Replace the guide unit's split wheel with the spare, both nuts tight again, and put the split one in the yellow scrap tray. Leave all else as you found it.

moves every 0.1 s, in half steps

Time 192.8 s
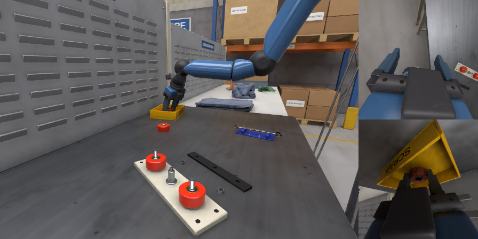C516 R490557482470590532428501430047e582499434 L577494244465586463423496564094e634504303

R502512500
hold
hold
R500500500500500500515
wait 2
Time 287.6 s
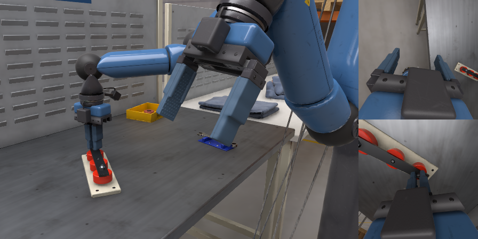C516 R440585460500600500416500554012e515512484 L502530339458586472439496579094e571539384

R500500500500614500500
R500500500500614500500
R500500500500612500500
R500500500500612500500
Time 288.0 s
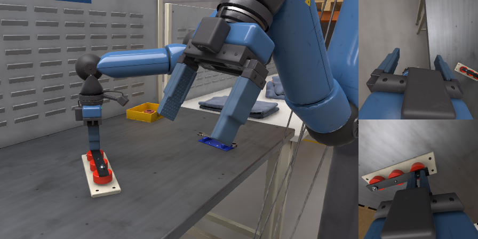C516 R440585460500600500487500599012e515512483 L502530339458586472439496579094e571539384

R500500500500614500500
R500500500500614500500
R500500500500612500500
R500500500500612500500
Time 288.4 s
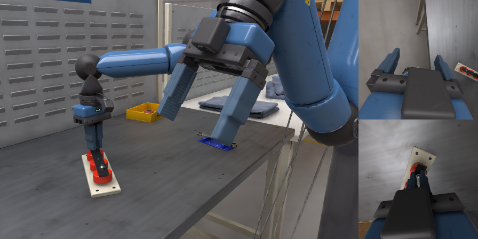C516 R440586460501600500568500573012e515512483 L502530339458586472439496579094e571539384

R500500500500612500500
R500500500500614502500
R500500500500614502500
R500500500500612500500
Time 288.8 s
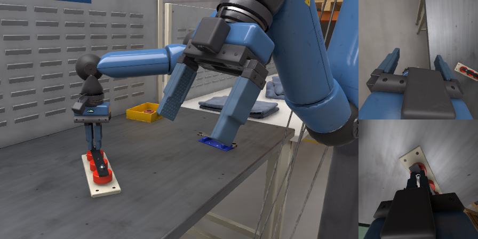C516 R440586460500600500600500495012e515512484 L502530339458586472439496579094e571539384

R500500500500612500500
R500500500500614500500
R500500500500612500500
R500500500500586500500
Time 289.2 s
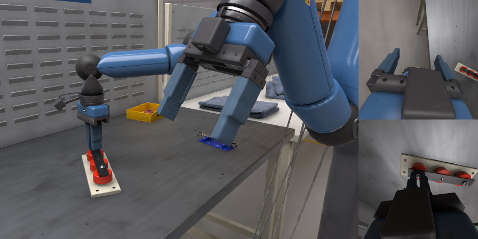C516 R440586460500600500561500420012e515512484 L502530339458586472439496579094e571539384

R500500500500540500500
R500500500500510500500
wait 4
R500502500
hold
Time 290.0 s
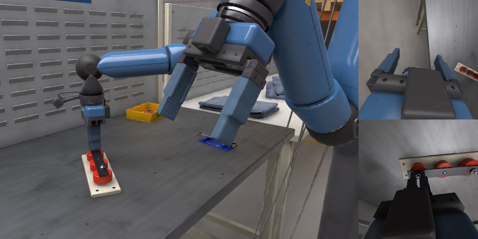C516 R440586460500600500545500411012e515512484 L502530339458586472439496579094e571539384

hold
R500502500500500500510
R500502500500500500509
hold
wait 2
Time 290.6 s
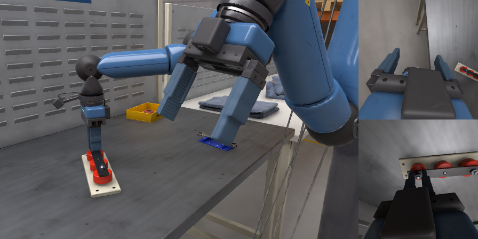C516 R440586460500600500545500411021e515512484 L502530339458586472439496579094e571539384

hold
R502498500500474500500
R502498500500428500500
R500500500500398500500
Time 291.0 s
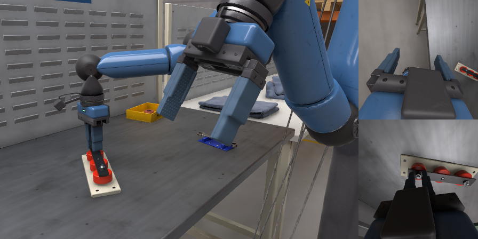C516 R440586460500600500574500433021e515512484 L502530339458586472439496579094e571539384

R500500500500388500500
R500500500500388500500
R500500500500388500500
R500498500500386500500
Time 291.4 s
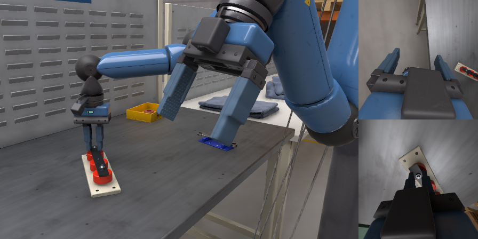C516 R440586460500600500599500514021e515512483 L502530339458586472439496579094e571539384

R500498500500386500500
R502500500500388500500
R502500500500388500500
R500500500500388500500
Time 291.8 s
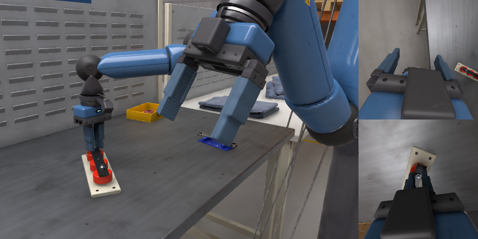C516 R440586460500600500553500585021e515513483 L502530339458586472439496579094e571539384

R500500502500386498500
R500498502500386498500
R500498500500388500500
R500498500500388500500
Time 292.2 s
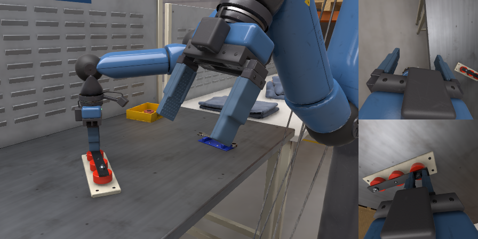C516 R440586460500600500470500595021e515512483 L502530339458586472439496579094e571539384

R502500500500386500500
R500500500500386500500
R500500500500388500500
R500498500500388500500
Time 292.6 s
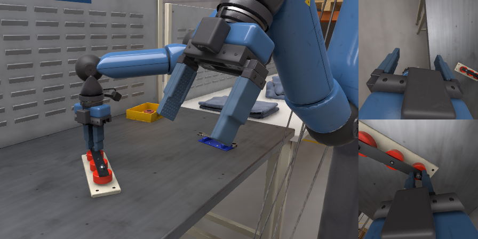C516 R440586460500600500407500538021e515512483 L502530339458586472439496579094e571539384

R500498500500386500500
R500500500500386500500
R502500500500388500500
R502500500500388500500
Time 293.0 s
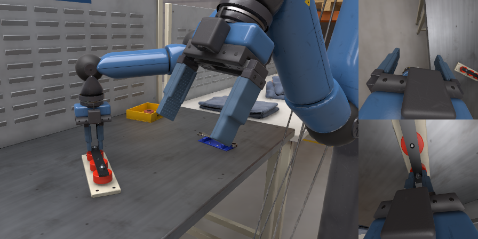C516 R440586460500600500412500453021e515512483 L502530339458586472439496579094e571539384

R500500500500388500500
R500500500500412500479
R500498500500458500500
hold
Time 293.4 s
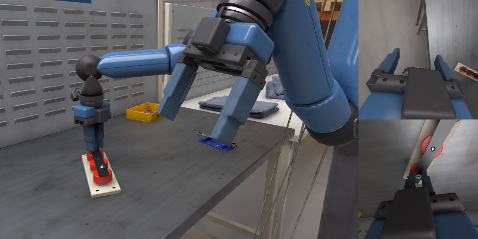C516 R440586460500600500446500416019e515512483 L502530339458586472439496579094e571539384

hold
hold
hold
R500500500500526500500
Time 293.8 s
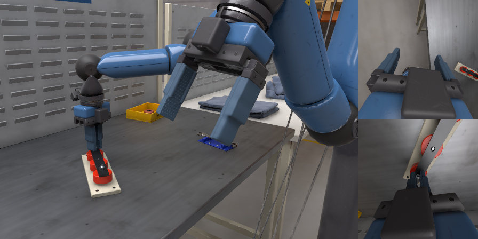C516 R440586460500600500443500418012e515512483 L502530339458586472439496579094e571539384

R500500500500572500500
R500500500500604500500
R500500500500612500500
R500500500500612500500
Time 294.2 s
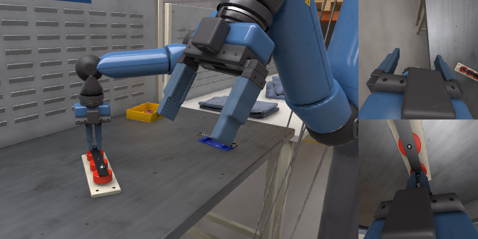C516 R440586460500600500402500481012e515512483 L502530339458586472439496579094e571539384

R500500500500612500500
R500500500500614500500
R500500500500614500500
R500500500500612500500
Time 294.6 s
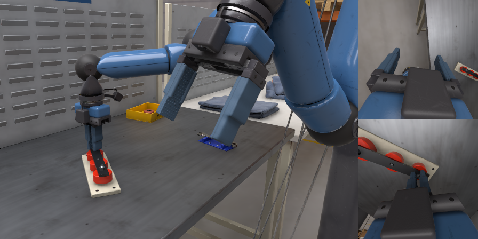C516 R440586460500600500422500563012e515512483 L502530339458586472439496579094e571539384

R500500500500612500500
R500500500500612500500
R500500500500612500500
R500500500500614500500
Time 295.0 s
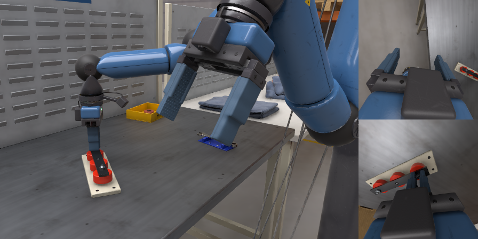C516 R440586460501600500498500600012e515512483 L502530339458586472439496579094e571539384

R500500500500614500500
R500500500500612500500
R500500500500612500500
R500500500500612500500
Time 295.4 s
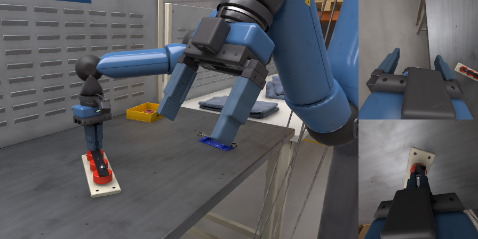C516 R440586460501600500575500566012e515512483 L502530339458586472439496579094e571539384

R500500500500612500500
R500500500502614500500
R500500500502614500500
R500500500500612502500
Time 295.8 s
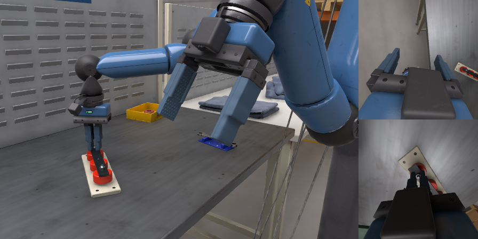C516 R440586460501600500599499484012e514512483 L502530339458586472439496579094e571539384

R500500500500612502500
R500500500500614500500
R500500500500614500500
R500500500500588500500
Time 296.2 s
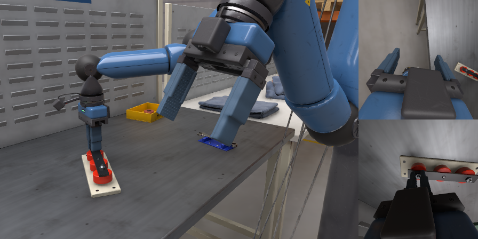C516 R440586460500600500555500416014e515512483 L502530339458586472439496579094e571539384

R500500500500542500500
hold
hold
R502500500500502500513
hold
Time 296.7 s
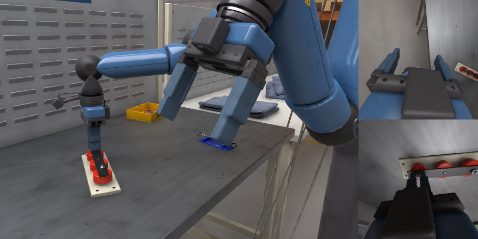C516 R440586460500600500545500411014e515512483 L502530339458586472439496579094e571539384

R502500500500500500500
hold
R500496500 L500500502500502500496
R500482500 L495508510500506498500
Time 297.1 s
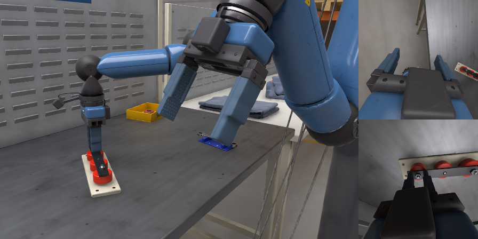C516 R440586460500600500545500411027e515512483 L502530339458586472439496579094e571539385

R502466502500498500500 L488516523500510494500
R514452505502490502500 L478524538499518492500
R531444510504480504517 L473532546499524490500
R557454518506470504500 L472538554499530488500
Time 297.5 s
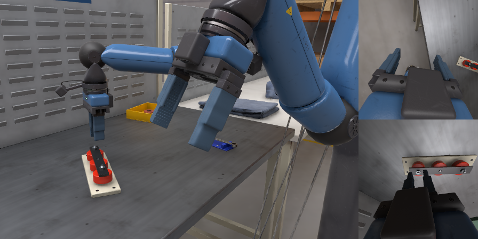C516 R443576461498600501552502415027e521518485 L497535347460589477450500587090e571539387

R582472527508464503500 L470540558499536488500
R592488530508460503500 L466540560499538488500
R594496532510456503500 L466542562499540488500
R596500530512454503500 L464544565501544488500
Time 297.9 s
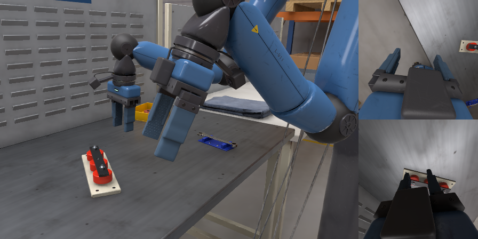C516 R463572467493600506575509435044e540532490 L490545360464592487477505597090e570540390

R596500530512452501500 L464544565501546490500
R594500532514452501500 L464542563501548492500
R594502532514450501500 L464542563504548494500
R596502530516450501500 L464542565504548496500
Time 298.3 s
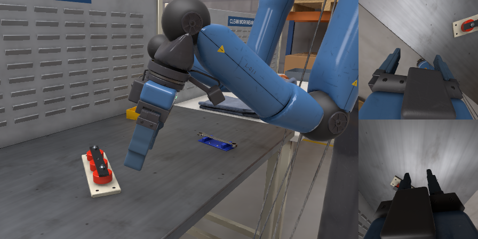C516 R484572474488598512593516468044e561540496 L482555374468595501514504599090e567539391

R596500530518450499500 L466542564504550496500
R594500532518450499500 L466540562504550498500
R594500532518450499500 L464540563506548500500
R594500530518452497500 L464542565506548500500
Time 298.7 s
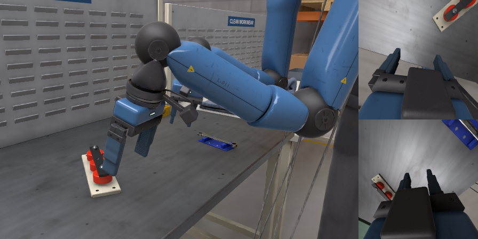C516 R505572481481596519598518508044e582542506 L474564389474595515550500586090e562538392

R594500530518454495500 L464540565506546502500
R594500530518456495500 L464540563506544504500
R594500532518456495500 L464540563508542505500
R594504530518458495500 L466540560509540507500
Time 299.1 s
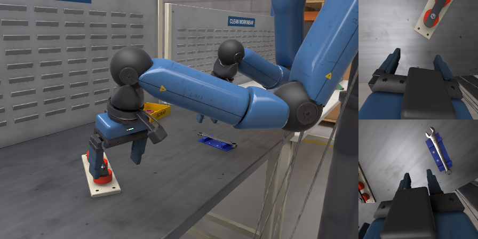C516 R526571487476594525589512543044e600538521 L466574403480594528577497564090e555535394

R592510528518462495500 L466538556507536508500
R580524525516468495500 L469534552507532508500
R564538522514474495500 L473530546506526506500
R539542513510482497500 L476524536504518506500
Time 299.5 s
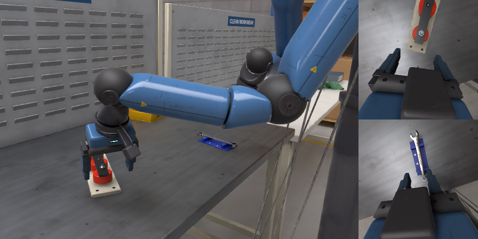C516 R544576493471591530575502566044e604529542 L459582415484591537591499542090e548532395

R516536505506490498500 L482516525502512504500
R506520500502496498500 L493508511500506502500
L498500502500502502500
hold
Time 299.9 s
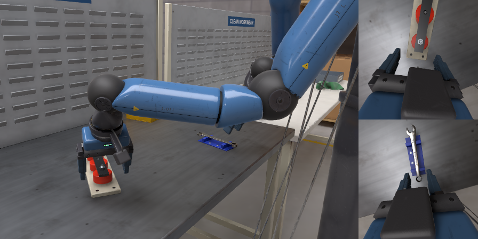C516 R546581494471591531572500569044e602528546 L456584418485591539593500536090e545531396

hold
R489506511 L502510500
R475514522 L502522498
R468524530500502500500 L500528498
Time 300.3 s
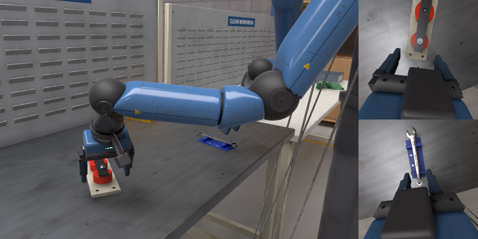C516 R543583496471591531572500569044e607528543 L457587418484591539593500537090e546531396

R464530533 L500528498
R475536522 L500528498
R489538509 L502528498
R496532504 L500524500
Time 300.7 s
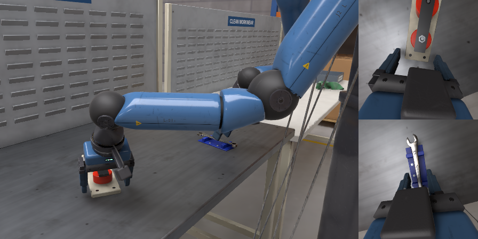C516 R538591501471591531573499569044e615529535 L457593418484591539593500537090e545530396

R498524502 L500518502
R500514500
hold
hold
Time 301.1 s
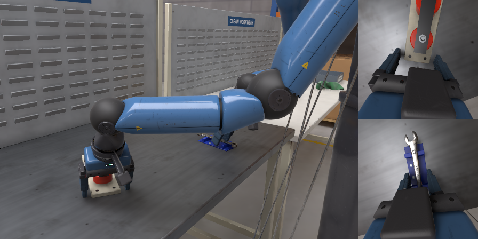C516 R538594501471591531573500569044e615529535 L457596418484591539593500537090e545530396

R500498500500500500460 L500500498500500500460
R500498500500500500460 L500500500500500500460
R500500500500500500460 L500500500500500500460
L500500500500500500460
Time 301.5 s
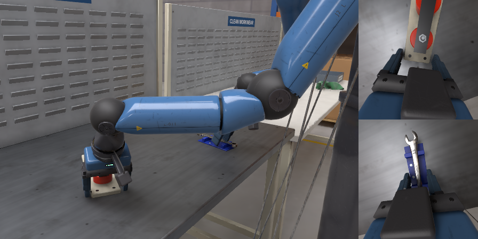C516 R538594501471591531573500569044e615529535 L457596418484591539593500537072e545530396

L500500500500500500460
R500498500500500500466 L502500500500500500490
L502500500500500500490
L500500500500500500490
